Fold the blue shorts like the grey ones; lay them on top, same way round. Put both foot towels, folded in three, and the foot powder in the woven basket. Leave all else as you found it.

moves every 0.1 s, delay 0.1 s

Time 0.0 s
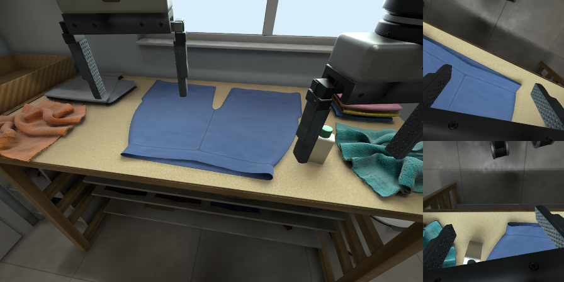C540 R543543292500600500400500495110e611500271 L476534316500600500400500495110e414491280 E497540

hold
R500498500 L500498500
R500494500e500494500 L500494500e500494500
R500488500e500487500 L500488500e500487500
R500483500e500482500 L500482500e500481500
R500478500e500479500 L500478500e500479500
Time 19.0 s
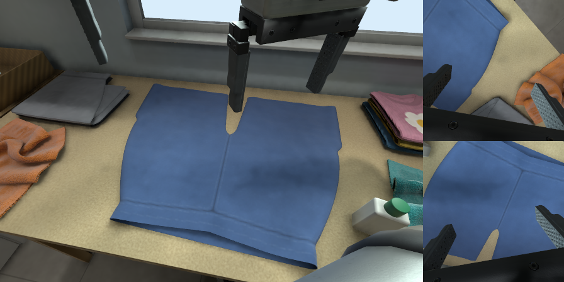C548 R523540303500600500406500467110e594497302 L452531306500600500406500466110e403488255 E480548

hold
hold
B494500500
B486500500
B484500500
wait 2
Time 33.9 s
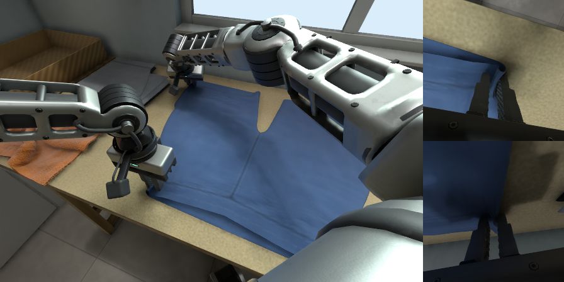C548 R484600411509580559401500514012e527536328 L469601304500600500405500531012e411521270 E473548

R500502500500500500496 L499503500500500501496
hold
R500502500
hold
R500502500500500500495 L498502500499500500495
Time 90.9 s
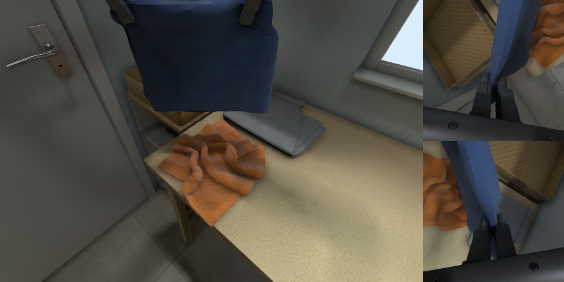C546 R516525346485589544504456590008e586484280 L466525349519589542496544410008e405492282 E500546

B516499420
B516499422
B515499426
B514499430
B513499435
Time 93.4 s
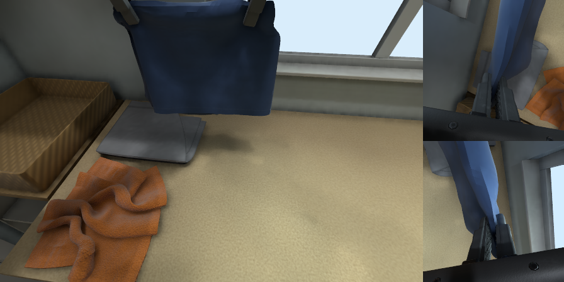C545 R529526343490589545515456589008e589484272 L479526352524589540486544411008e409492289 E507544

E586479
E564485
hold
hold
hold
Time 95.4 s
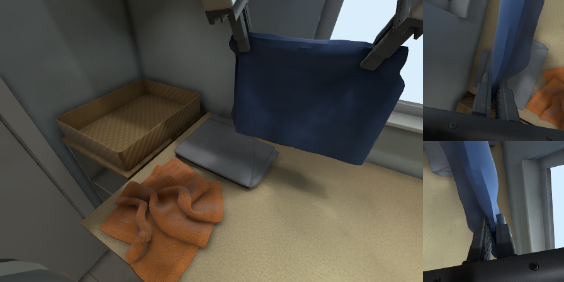C540 R564527328505589546542456580008e598486241 L519527352535589530459544420008e432494314 E525540

hold
hold
hold
hold
hold
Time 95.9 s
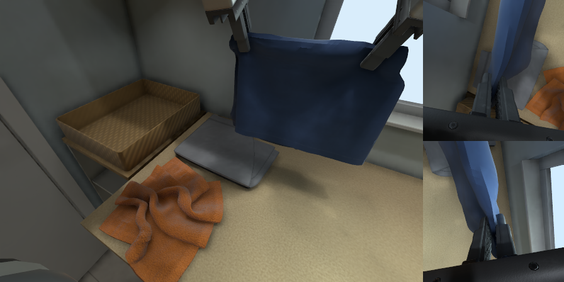C540 R564527328505589546542456580008e598486241 L519527352535589530459544420008e432494314 E525540

hold
hold
R496501506501501499500 L496500506501501500500
R491502513502501499500 L492501514502501499500
R487502519503501498500 L487503520503501498500
R485502521504501498500 L485503523504501498500
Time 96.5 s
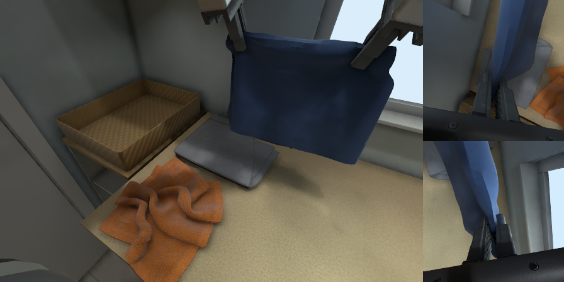C540 R561528333507587548542454578008e594486245 L516528357537587532458546422008e430496315 E525540

R482503523504501498500 L483502526505502498500
R481503526505501498500 L482502528505502498500
R480503528505501497500 L481504530505501497500
R480503529505502497500 L481504531505501497500
R480504529505502498500 L481503532505502497500
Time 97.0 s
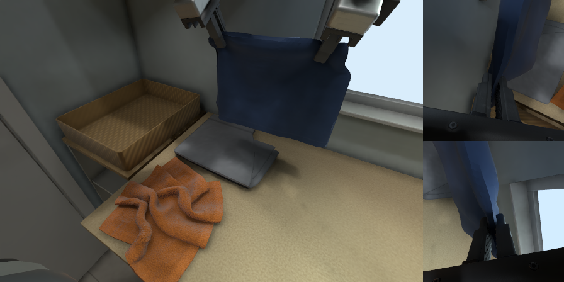C540 R551530347512583554541446573008e582487256 L507530372542583538459554427008e423503316 E525540

R481504530506501498500 L482503532505502498500
R483505529506501497500 L484505531506501498500e495507501
R486504527505502497500 L486505529506501497500
R489505525505501497500 L489505527505501497500
R492505524505501498500 L492505525505501498500
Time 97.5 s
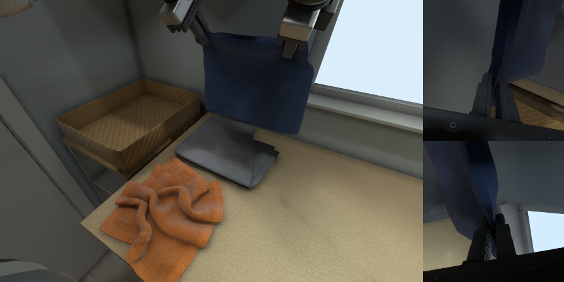C540 R542533362517577561540438567008e569492266 L499533388547577544460563433008e421508317 E525540

R497506521505501498500 L498506522505501498500
R501506517505501498500 L502506519504501498500
R505508515504501498500 L506508517503500498500
R508511515503500498500 L508510515504500498500
R510514515503500498500 L509514516504500498500
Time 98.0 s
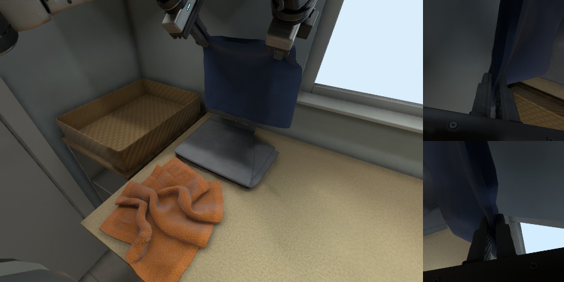C540 R543537372521572566538432562008e564498271 L500537399550572548461568438008e425511320 E525540

R510516516504500498500 L510516516503500498500
R510518516504500498500 L510518516503500498500
R510519516 L510518516504500498500
R509517515503500499500 L509518515503500498500
R508516514503500498500 L508516514503500498500
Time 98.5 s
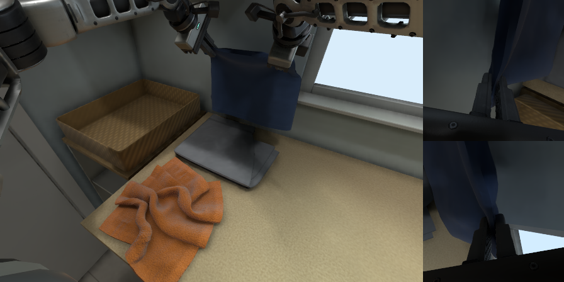C540 R549547380522568570536428559008e563507275 L505547407552568552464572441008e430517323 E525540

R507513511 L507513511
R505510508502500499500 L504510508502500499500
R503505504 L502505504
hold
hold
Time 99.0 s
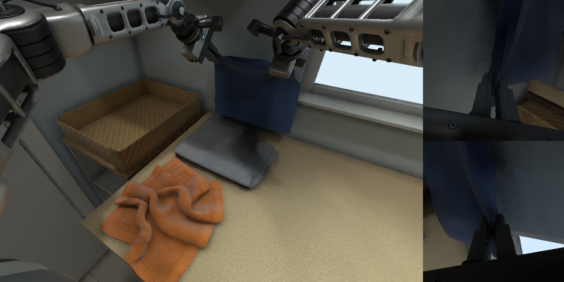C540 R551552384523566572535426557008e562511277 L507552411553566553465574443008e433520325 E525540

R500499500 L500499500
hold
hold
hold
hold
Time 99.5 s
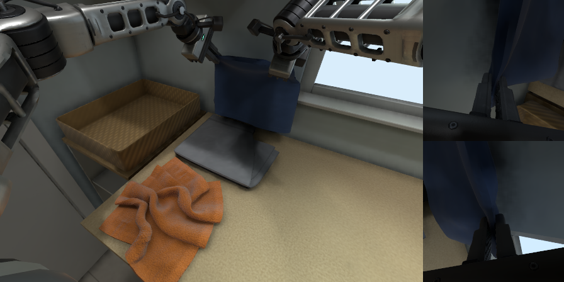C540 R551551384523566572535426557008e562511277 L507552411553566553465574443008e434520325 E525540

hold
hold
hold
hold
hold
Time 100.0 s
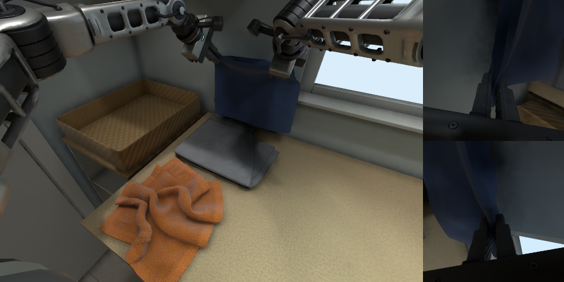C540 R551551384523566572535426557008e562511277 L507552411553566553465574443008e434520325 E525540

hold
hold
hold
R498504497 L498504497
R496510493499500500500 L496509493500500501500
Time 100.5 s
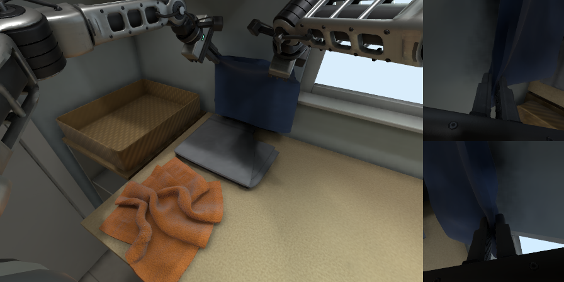C540 R551552384523566572535426557008e562511277 L507552411553566553465574443008e433520325 E525540

R495514490499500501500 L494514490499500501500
R494515489499500501500 L493515489499500501500
R493516488499500501500 L492517488498500501500e487499495
R492517487498500501500e507500499 L492517488e488500496
R492517487 L493517487499500501500
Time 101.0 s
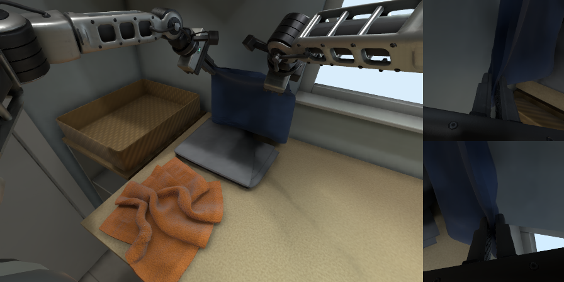C540 R547561378522568570536428559008e566510276 L504560405552568552464572441008e426520323 E525540

R493517488498501501500 L492518487498500501500
R493517488498501501500 L492518487498500501500
R492518487497500501500 L492517487498500502500
R492518486497500502500 L492518487497500502500
R492518486497500502500 L492518487497500502500
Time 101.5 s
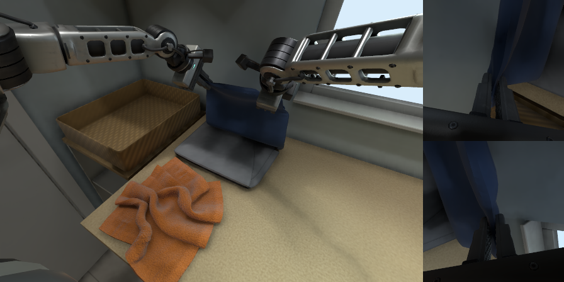C540 R543571370520572566539432562008e567510275 L499571397550572548462568438008e420523321 E525540

R491519486498500502500 L492519486497500502500
R491519486497500502500 L492518486497500501500
R492518486497500502500 L491518486497501502500
R492517486497500502500 L491518486497501502500
R492517486497500502500 L492517486497500502500
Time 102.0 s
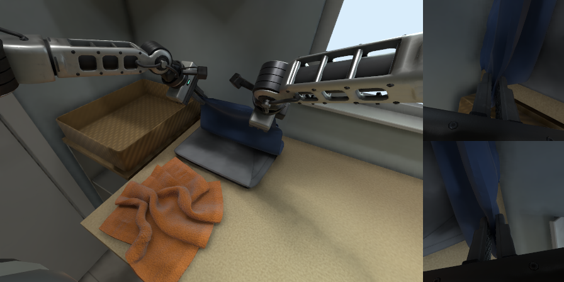C540 R538580364518576563540436565008e568511276 L495580390548576544459564435008e416525319 E525540

R492516487497500501500 L492516487497500502500
R492516487497500501500 L492516487497500502500
R492516486497500502500 L491516486497500502500
R491516485497500502500 L491516485497500502500e494499496
R491516485496500502500 L491516485496500502500e494500496
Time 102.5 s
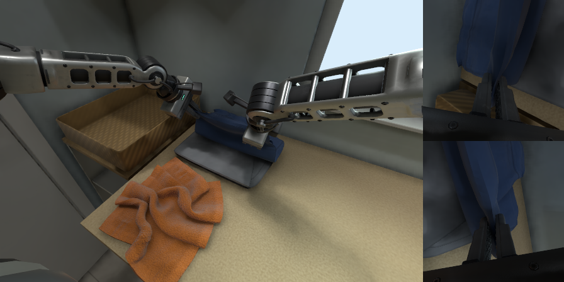C540 R533589356515580558542441569008e569513276 L490589382545580540457558431007e412526317 E525540

R491517485496500502500e505512502 L491516485496500502500
R491517485496500503500e506512502 L491517485496500502500
R491516485497500503500e503509502 L491517485497500502500
R491515486497500502500 L492516485497500502500
R492515486497500502500 L491515487497500503500
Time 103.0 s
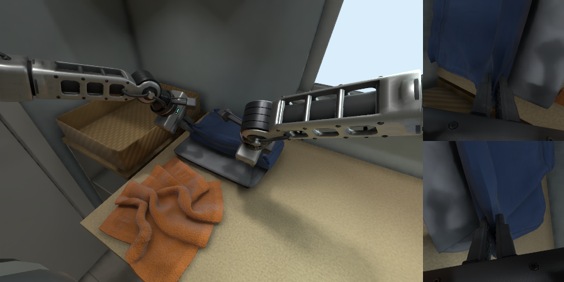C540 R529597349512584554544447572008e570517277 L486597375542583536456553428007e408528314 E525540

R492514487496500502500 L492513488496500503500
R493512488 L493512488
R494511490497500501500 L494512489497500501500
R495509491 L495510491497500501500
R496507493498501502500 L496507493
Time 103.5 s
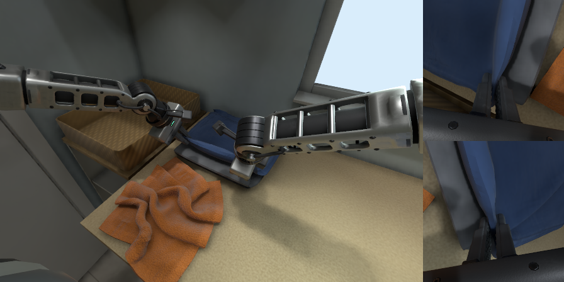C540 R525603343510586550545452575008e570520278 L482603369540586531455548425008e406529313 E525540

R497505496 L497504496499501501500
hold
L499502500499500501500
R500501499 L500501499
hold
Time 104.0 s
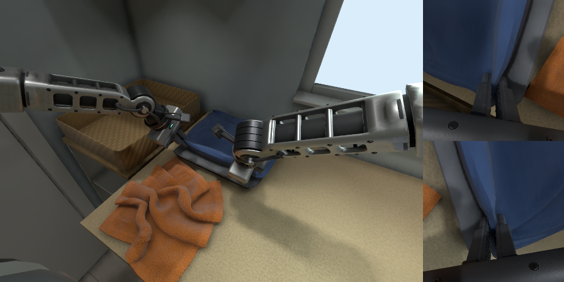C540 R525604342509587549547453575008e570520278 L481604368539587530454547425008e405530313 E525540

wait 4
R500500500
R500500499499500500504 L499501500499500501510
R499500498497500502500 L498501498497500502505
R497500497494500504511 L498500497495500503507
R497500495492500505500 L498499495492500505500
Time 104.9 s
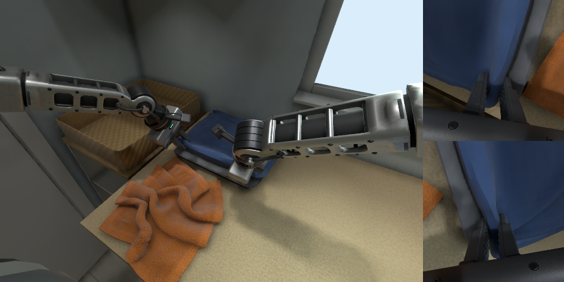C540 R525605341508588546547456576023e571521278 L481605368538588528453544423013e406529313 E525540

R496500494491499505512 L497500494491500506512
R496500493490500506500 L496500493490500506500
R496501493490500506512 L496500493490500505512
R496500494492500505500 L496500494492500505500
R496498494494500504503 L496499495494500504503
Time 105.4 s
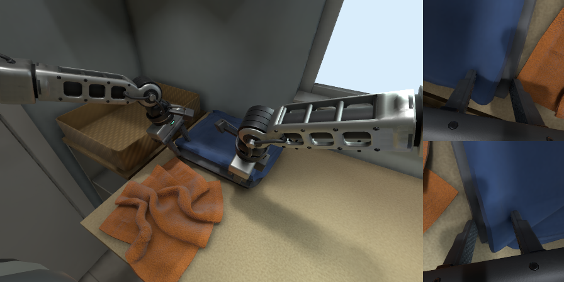C540 R522605338498595530551475582048e573524277 L479605364528595512450526418048e410528316 E525540

R497494495495500503500 L497494495495500503500
R498490496496500502500 L497489495496500502500
R498483496497500502500 L497483496497500502500
R498479495497500501504 L497479496497500502504e499490498
R497477495498500501500 L498477495498500502500e498489497
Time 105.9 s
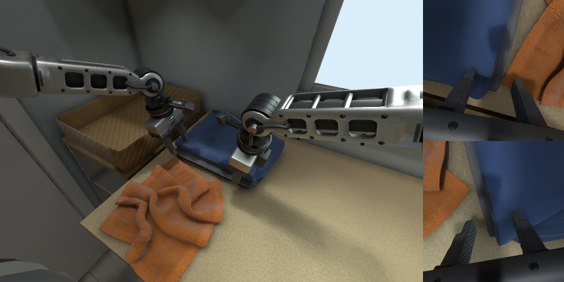C540 R521599335493597523552484584055e575522276 L477599362524597505448517416055e410525316 E525540

R497477495498500501500 L497477494498500501500
R499476492498500501500 L494477494498500501500
R501476489 L492476493
R503475485499500501500 L489475491499500501500
R505474481 L485473490498500501500
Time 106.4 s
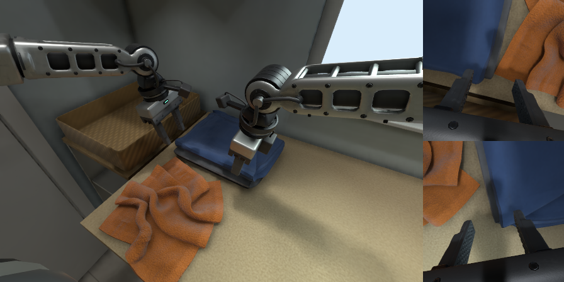C540 R520585330491598520552487585055e579515273 L473585358521598502448513416055e406522312 E525540

R508472479499500501500e515477486 L482472490
R510472477e517478484 L481472490499500501500
R512472475498500500500 L480472489
R512473474 L479473489499500501500
R512474475 L479474489
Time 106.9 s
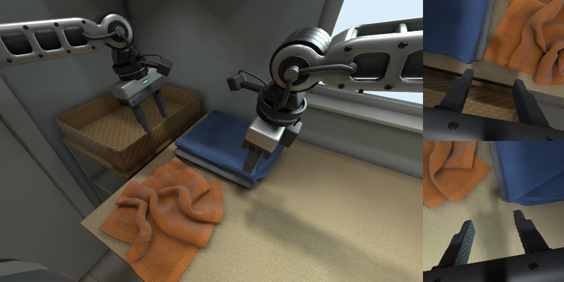C540 R525572318491598518552489585055e588504265 L464572353520598500448511415055e398522305 E525540

R512475476499500501500 L480476490499500500500
R511478478 L482478491
R510481481 L484481492499500501500
R508484484499500500500 L487484494
R506488489 L491488496
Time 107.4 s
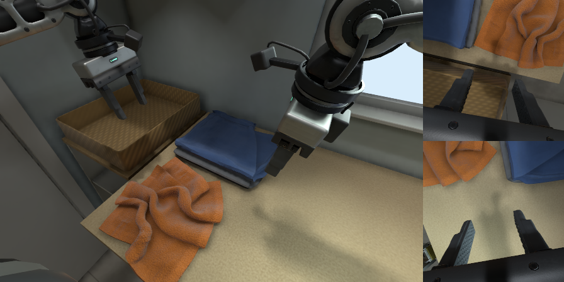C540 R531559307490598518552490585055e596499255 L454560348520598499448510415055e393524299 E525540

R502494494 L495494498
hold
hold
L501500500
B499500502
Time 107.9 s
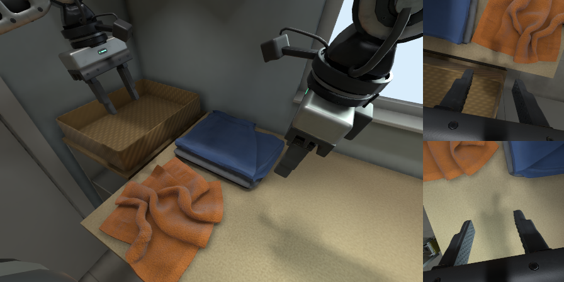C540 R532557304490598517552491585055e597498254 L452557347519598499448509415055e393524299 E525540

B494500512
R500500500 B485500528
L498500499 B475499545
R498499499 B468498558
L498499499 B465498565
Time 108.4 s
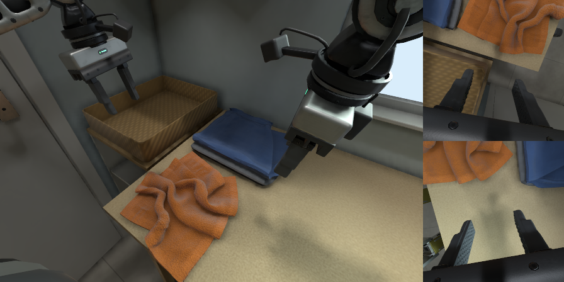C540 R532557304490598517552491585055e597498254 L452557347519598499448509415055e393524299 E525540

B464498567
B466498563
R500500500 L500500499 B471498554
L501500500 B478499541
L502501501 B487500525
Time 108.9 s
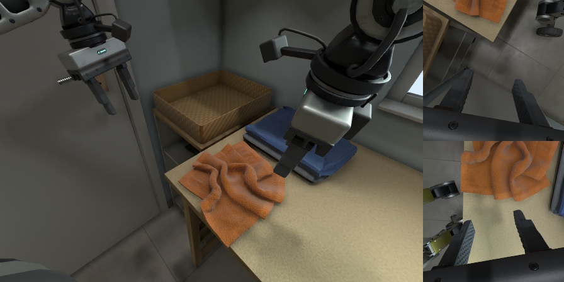C540 R532557304490598517552491585055e597498255 L452557347520598499448510415055e393524299 E525540

hold
R502500500 L502501501
L502500501
hold
R499500500
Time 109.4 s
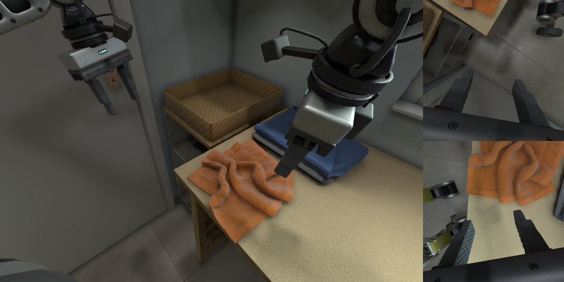C540 R532557304490598517552491585055e597498254 L452557347519598499448509415055e393524299 E525540

hold
hold
hold
E495502
E479511
E461521
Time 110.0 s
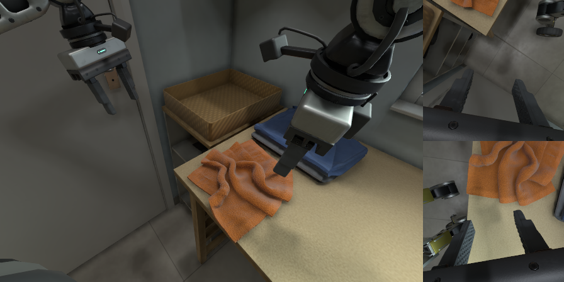C541 R530557305489598517550491586055e596498257 L450557346519598499450509414055e391524296 E524541

E453526
E464520
hold
hold
hold
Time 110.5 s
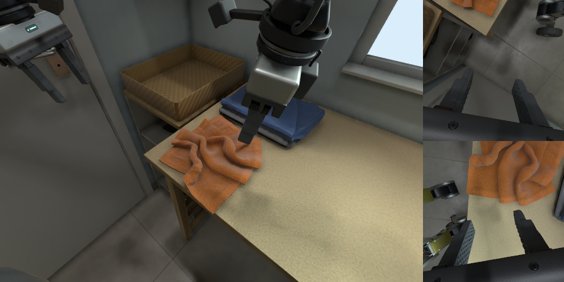C546 R517555310487598515535491593055e590496273 L431555337519598502465509407055e381522278 E514546

hold
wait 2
R497507498500502501500 L507507499500501500500
R494514497500504501497 L514514499499502499497
R491520495499505502500 L520520499498503499500
R489523495499506502497 L523523499498504498500
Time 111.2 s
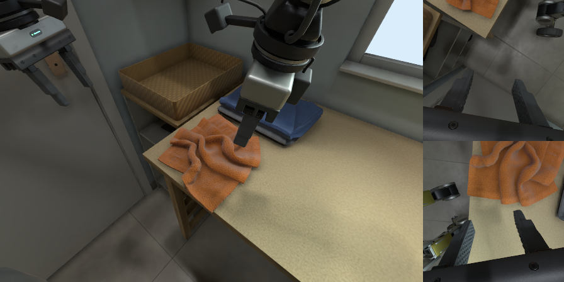C546 R515559309486598515538491592052e589497275 L434559336520598501464509407052e382522280 E514546

R487526494500507502500 L527526498499505498500
R486527493500508503500 L529528497499505498497
R486529493500509503500 L530530497498505498500
R487531493499509503496 L530530498498505498500
R486531494499508503500 L529531499499505498500
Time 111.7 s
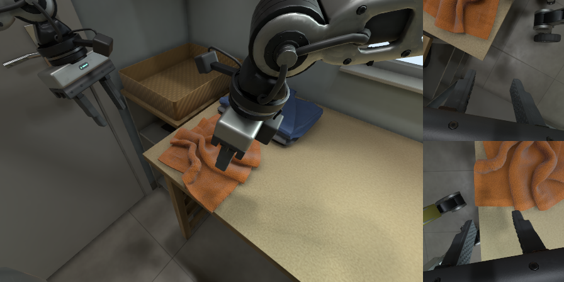C546 R508573306484597517552494585047e583501280 L449574335523597496455507411049e387521287 E514546

R487531494500508503500e486508510 L528531499499505498497e515498518
R488530494500507503500e485508509 L526530499498505499500
R490528495499506502500 L522528499499504499500
R493526497499505501500 L517526500499503499500
R494524499500504501497 L513524501499503499500
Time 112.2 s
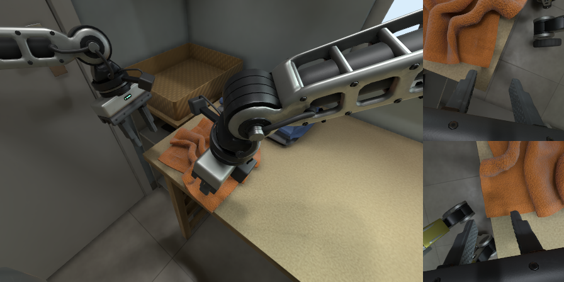C546 R501591303482597517563498577047e576507285 L464591334524597491448505415046e394522297 E514546

R497522500500503501500 L509522502
R498520500500502501500 L506520503500502500500
R498519500500502501500 L505519502
R498518501 L504519502499501501500
R499517501499501500500 L503517502499501501500
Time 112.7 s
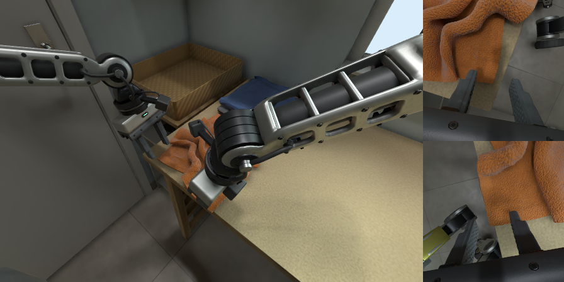C546 R500601303481597518567499575044e573514288 L467601335524596489445505417046e399525302 E514546

R499516500499501500500 L503516502500502500500
R500515500 L502514501
R500512500 L501512501
R500510500 L500510500
R500508500e497503501 L500509500
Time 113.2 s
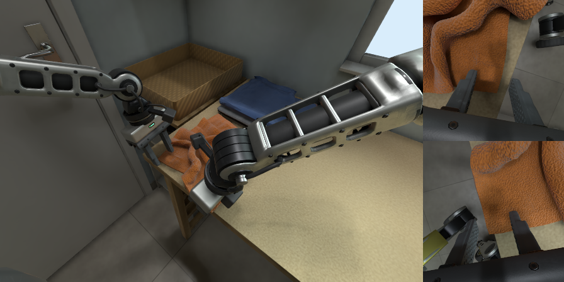C546 R500609303481597517567500574044e572519289 L468609336523597488443504418046e401528304 E514546

R500506500e497501501 L500507500e505499503
R500505500 L500505500e504498503
R500503500
hold
hold
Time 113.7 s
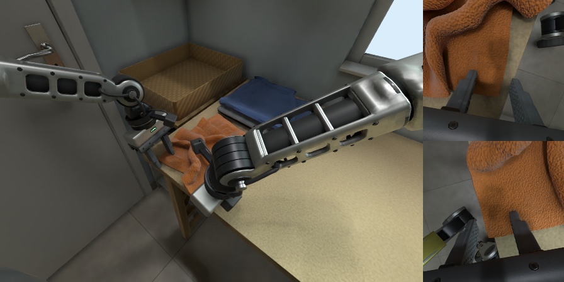C546 R500611303481597518567500574044e571520290 L468611336524597489443504418046e402528304 E514546

R500501501500500501495 L501502500499500501493
R501501502500500501491 L501501501498500501489
R502502502 L501502502
R502501502499500500492 L501502502498500501492
R503501503500500499500 L502502503499500501500
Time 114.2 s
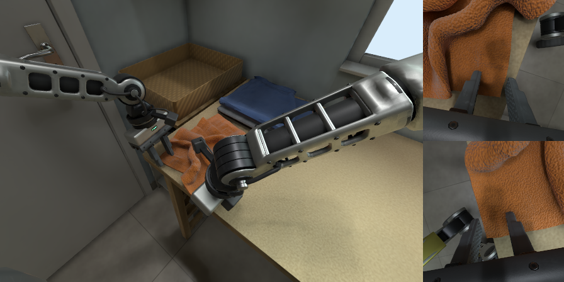C546 R500611304481596518567500574027e572520290 L469611337523597488443503418027e404528306 E514546

R503502502500500499496 L501502502500500500496
R503502502501500499500 L502502503501500499500
R503502502502500499495 L501502502502500499495
R503502503502500498500 L502502503502500498500
R503501503502500497496 L502502503502500498496
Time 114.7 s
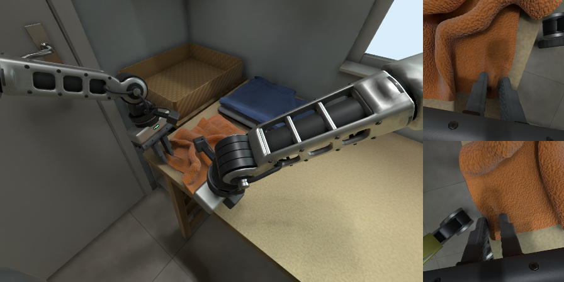C546 R501611305482596520567497574017e571519290 L470611338524597489443505418017e403528305 E514546

R503502504503500497500 L502502503503500498500
R503501503503500497497 L502502503503500498497
R503501503503501497500 L502502503503500498500
R503501503503501497497 L502501503503500498497
R502501503503500497500 L502502503503499498500
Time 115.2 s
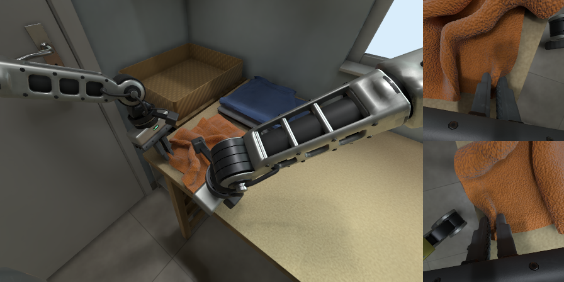C546 R502611306488596525567489573006e569518290 L471611340528596495443512418005e402529305 E514546

R502502502502500497500 L501502502
R501501501
hold
R501501501500500500490
R501501501500500500506
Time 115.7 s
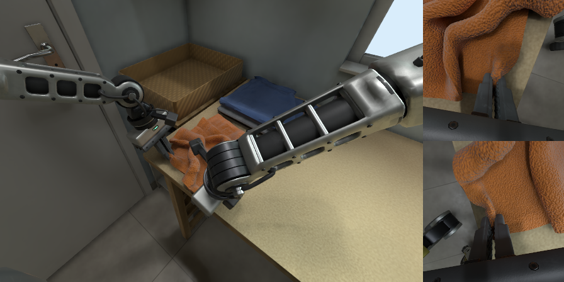C546 R503611306490596527567486573004e567518290 L471611340529596496444513418005e402529304 E514546

hold
R501501501500500500490 L500502501501500500490
hold
hold
hold
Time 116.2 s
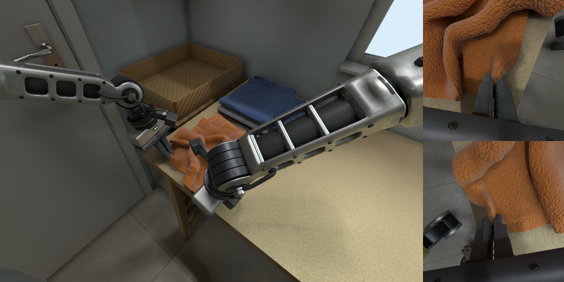C546 R503611306490596527567486573004e568518290 L471611340529596497444514418004e402529304 E514546

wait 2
R502495502 L500495502500503500500
R503487503 L501488503500506500500
R504480504500501500500 L501480504500508500500
R505477504 L501476503500509500500
R506475505500501500500e509481493 L501474503500507500500
